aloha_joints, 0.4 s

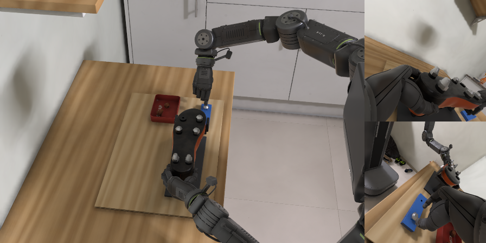R joints 74 59 -96 53 134 -78 -109, 502 -421 66, 0 2 -100, -1 100 2, 16, tips 13 19 105, 13 59 105, 6 37 62, -8 34 55, -18 33 50. L joints 18 14 -34 93 62 -29 41, 532 -59 107, -1 -97 -26, -100 1 0, 59, tips 13 -5 105, 17 -77 106, 3 -76 106, -10 -75 102, -23 -73 92. Torso joints 714. Base. Camera 408 816 1118, 10 -72 -68, -99 -14 0
[0.316, 0.248, -0.588, 1.629, 1.074, -0.503, 0.715, 0.74, 0.013, -0.005, 0.105, 0.017, -0.077, 0.106, 0.003, -0.076, 0.106, -0.010, -0.075, 0.102, -0.023, -0.073, 0.092, 1.296, 1.033, -1.680, 0.925, 2.347, -1.362, -1.903, 0.19, 0.013, 0.019, 0.105, 0.013, 0.059, 0.105, 0.006, 0.037, 0.062, -0.008, 0.034, 0.055, -0.018, 0.033, 0.050, 0.714, 0.000, 0.000, 0.000]

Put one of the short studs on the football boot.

[0.317, 0.248, -0.588, 1.628, 1.074, -0.503, 0.714, 0.55, 0.014, -0.037, 0.100, 0.017, -0.062, 0.106, 0.003, -0.067, 0.105, -0.010, -0.070, 0.102, -0.024, -0.074, 0.092, 1.276, 1.026, -1.676, 0.913, 2.349, -1.355, -1.915, 0.19, 0.013, 0.020, 0.105, 0.013, 0.058, 0.105, 0.006, 0.036, 0.061, -0.008, 0.034, 0.055, -0.018, 0.033, 0.049, 0.714, 0.000, 0.000, 0.000]
